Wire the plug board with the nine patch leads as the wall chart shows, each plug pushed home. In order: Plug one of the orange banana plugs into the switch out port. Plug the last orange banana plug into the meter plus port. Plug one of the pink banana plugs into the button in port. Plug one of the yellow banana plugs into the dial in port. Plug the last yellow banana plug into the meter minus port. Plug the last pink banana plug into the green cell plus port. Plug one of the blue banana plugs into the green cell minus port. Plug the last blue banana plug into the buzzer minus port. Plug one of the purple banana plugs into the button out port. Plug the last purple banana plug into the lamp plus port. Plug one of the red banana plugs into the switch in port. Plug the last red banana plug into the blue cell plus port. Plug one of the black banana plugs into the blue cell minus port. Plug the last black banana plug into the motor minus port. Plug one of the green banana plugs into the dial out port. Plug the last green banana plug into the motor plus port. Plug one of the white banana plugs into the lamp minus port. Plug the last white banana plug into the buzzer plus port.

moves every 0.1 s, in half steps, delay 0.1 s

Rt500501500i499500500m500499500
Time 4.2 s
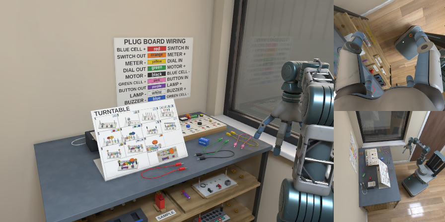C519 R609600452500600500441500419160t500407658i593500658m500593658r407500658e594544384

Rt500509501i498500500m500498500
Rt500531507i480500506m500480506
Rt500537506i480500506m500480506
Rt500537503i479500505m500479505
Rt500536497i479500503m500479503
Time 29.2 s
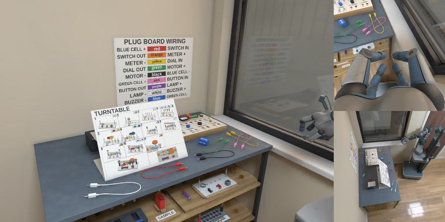C519 R654607493484571569580550467030t500476658i525500657m500525657r475500657e707533396

R498500501 B559500528
B563501529
B566501532
B566501530
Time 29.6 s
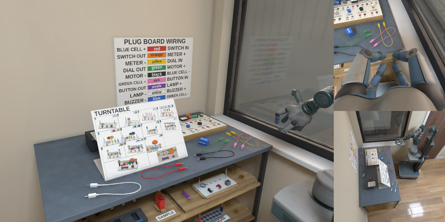C519 R636607517478571567583550475030t500476658i525500657m500525657r475500657e698534423

B564501529
B560501529
B554501526
B547501522
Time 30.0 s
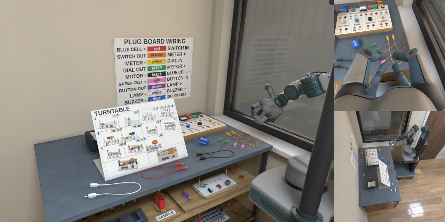C519 R616607540472571565584550481030t500476658i525500657m500525657r475500657e685534452

B538501519
B528500514
B517500508
B507500503
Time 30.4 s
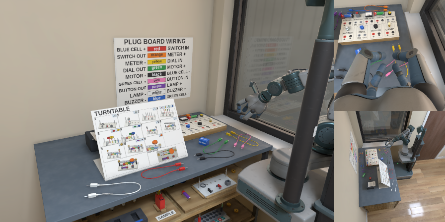C519 R603607552469571564585550485030t500476658i525500657m500525657r475500657e676534469

hold
hold
hold
B500500500
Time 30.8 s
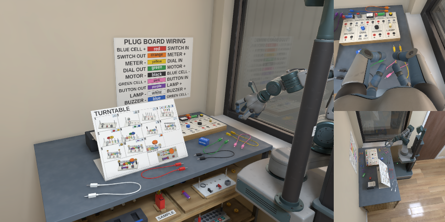C519 R603607552469571564585550486030t500476658i525500657m500525657r475500657e675534471

B505500500
B517500500
B530500500
B533500502
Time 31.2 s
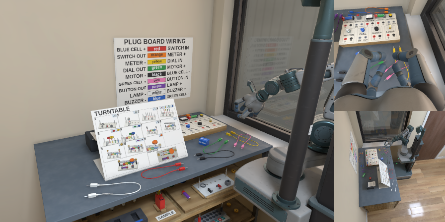C519 R601607556469570564585550486030t500476658i525500657m500525657r475500657e673534474

B524500502
hold
hold
hold
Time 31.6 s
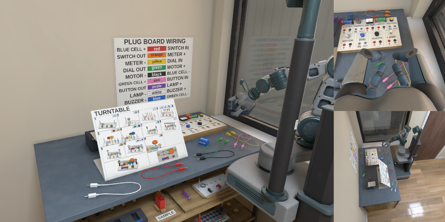C519 R596607564469571563585550486030t500476658i525500657m500525657r475500657e668534483

hold
hold
hold
hold
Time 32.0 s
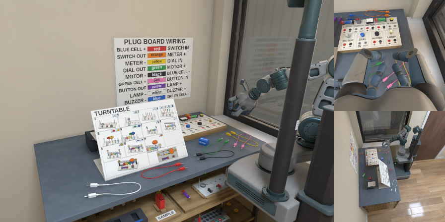C519 R596607564469571564585550486030t500476658i525500657m500525657r475500657e668534482

hold
R488504519499502496500
R474506541498504494500
R459512568495508491500
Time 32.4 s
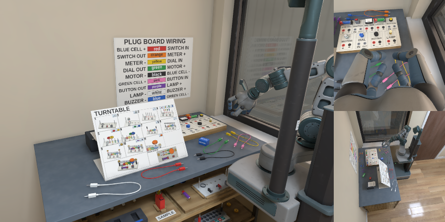C519 R595608566471572563586549485030t500476658i525500657m500525657r475500657e666533484

R448514587494514489500
R440516598495518487500
R435516604496520489500
R435516604498524490500
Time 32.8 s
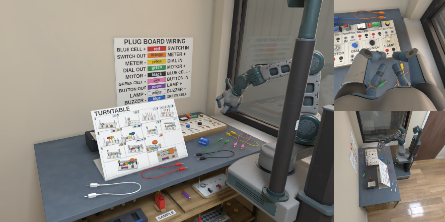C519 R584611584483576562588541474030t500476658i525500657m500525657r475500657e648533500

R436518606501526491500
R434518607502530493500
R434518607505532496500
R434518605508532497500
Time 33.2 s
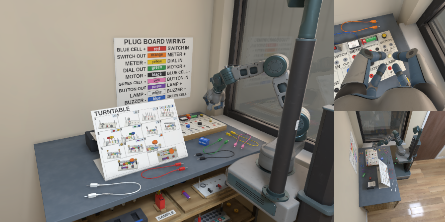C519 R571615607500578563583535456030t500476658i525500657m500525657r475500657e622540521

R435518604510532498500e376566581
R436518606513534502500e373574580
R436518606517534505500e376578574
R436520606521530505500
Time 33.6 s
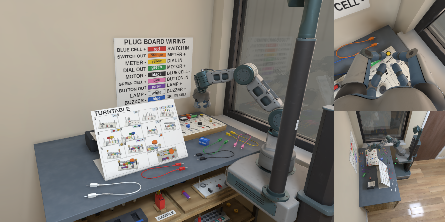C519 R559618626514575565572537442030t500476658i525500657m500525657r475500657e596553538

R438522605525528506500
R441524608534526507500
R448532604536524506500
R468552584525514504500
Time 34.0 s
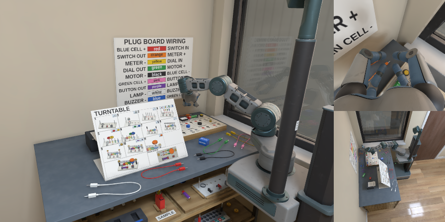C519 R545624652527562574555553435030t500476658i525500657m500525657r475500657e570571552

R491568563513504502500
R505560545
R506542530
R500522513502500499500
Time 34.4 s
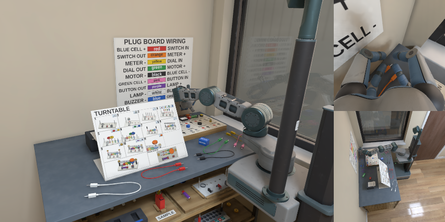C519 R543636664530557577552558437030t500476658i525500657m500525657r475500657e559587560

R499506504
hold
hold
Rt500504500i495500500m500510500r490500500
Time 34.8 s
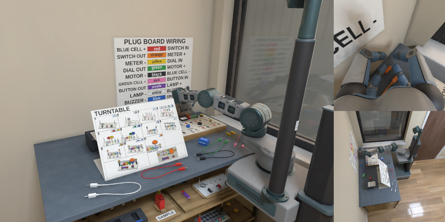C519 R543638665530556577552558438030t500476658i525500657m500525657r475500657e558589560

hold
Ri496500500m500510500r489500500
Rm500506500
hold
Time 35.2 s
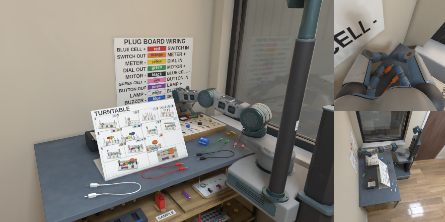C519 R543637665530556577552558438036t500479658i520500657m500534657r465500657e558589560

hold
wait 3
R496516508498500501500
R491532516496500501500
R492538513
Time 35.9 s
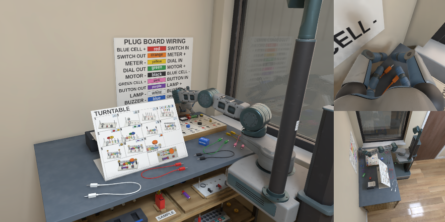C519 R543638666530556577552558437038t500480658i520500657m500537658r463500657e558590561

R495530504
R501518502
hold
Rm500504501
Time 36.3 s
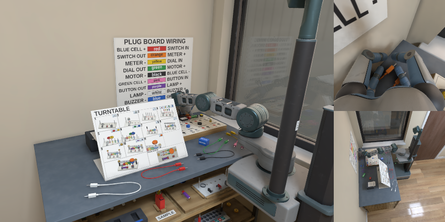C519 R542644667529557577551558437035t500480657i520500657m500534657r463500657e555595561

Rm500508502
Rt500497500i503500500m500496501r506500500
R500506500496498501500m500490501r512500500
R499506498494496502500m500490501r512500500
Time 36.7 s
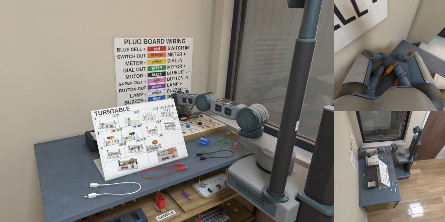C519 R542644667529558576552558437033t500479657i521500657m500532657r466500657e555595561

R499504498494494502500t500500499i498500499m500500499r501500499
R499506496492496503500t500505497i490500495m500495496r505500496
R499506496t500498500i501500500m500497500r504500500
R499506496i503500501
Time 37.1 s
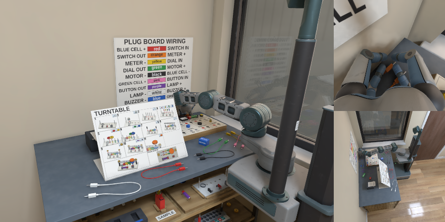C519 R542645667525561575552556436025t500481656i518500655m500525655r474500656e559592562

R499506496t500496502
R499506496t500497501m500499501
Rt500499501m500500501r500500501
hold
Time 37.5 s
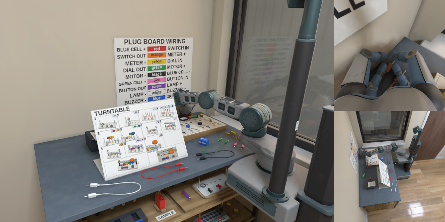C519 R542646666526561575552556436026t500476657i522500657m500522657r477500657e559592562

Rt500501500m500501501r500500501
hold
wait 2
R503504503497492499500r499500500
R508504505496482499500m500502500
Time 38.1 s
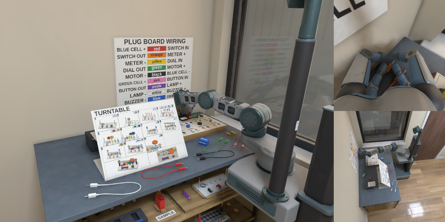C519 R542646666525562575553556436026t500477657i523500657m500522658r478500658e559592562

R519504510492474503500
R530504517491470503500e588470515
R537502521490468502500r498500500e591474516
R538500523490466502500e589472517
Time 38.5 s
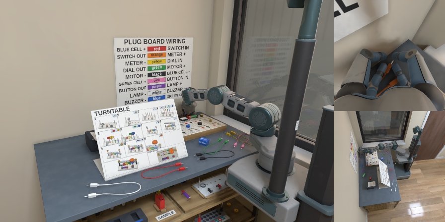C519 R545646668511566575563553444027t500477657i523500657m500523658r477500658e572586564

R537500521492466501500
R535500519494466500500m500499500
R527500516494464502500
R520500514494466502500
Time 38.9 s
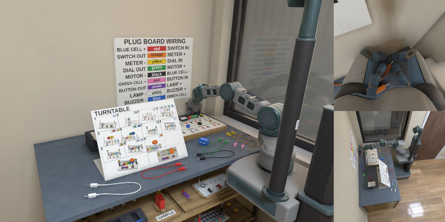C519 R551646673494569572575550458027t500477657i523500657m500524658r476500658e588581567

R514498510496472501500r501500500
R508498505498480501500
hold
hold
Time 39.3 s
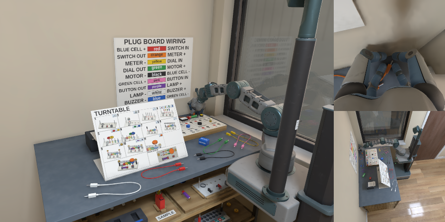C519 R554646674481571568582550471027t500477657i523500657m500523658r476500658e598580569

Rr501500500
Rm500500499r502500500
hold
hold
